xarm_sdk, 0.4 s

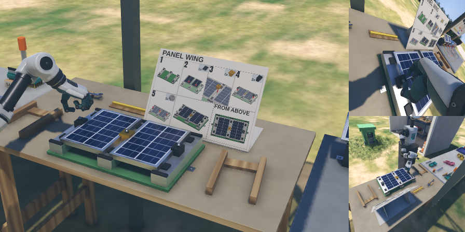R 556 -398 101, 0 1 -100, 68 -73 -1, 9, tips 17 30 106, 18 65 108, 6 44 74, -10 40 66, -22 39 60. Base. Camera -515 -1292 811, 80 39 -47, 44 -90 2
arm.set_servo_cartesian([555.8, -398.3, 101.3, -179.5, -0.1, 43.0])
arm.set_gripper_position(84)
arm.move_thumb(17.3, 29.7, 105.9)
arm.move_index(17.8, 64.8, 107.9)
arm.move_middle(6.3, 43.5, 73.7)
arm.move_ring(-10.0, 40.3, 66.1)
arm.move_little(-21.7, 38.9, 59.5)
base.move(0.0, 0.0, 0.0)

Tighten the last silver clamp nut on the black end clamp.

arm.set_servo_cartesian([555.8, -398.2, 101.2, -179.5, -0.2, 43.0])
arm.set_gripper_position(460)
arm.move_thumb(18.5, -2.4, 125.1)
arm.move_index(14.7, 99.7, 125.4)
arm.move_middle(6.3, 43.7, 73.6)
arm.move_ring(-9.9, 40.1, 65.8)
arm.move_little(-21.5, 38.9, 59.6)
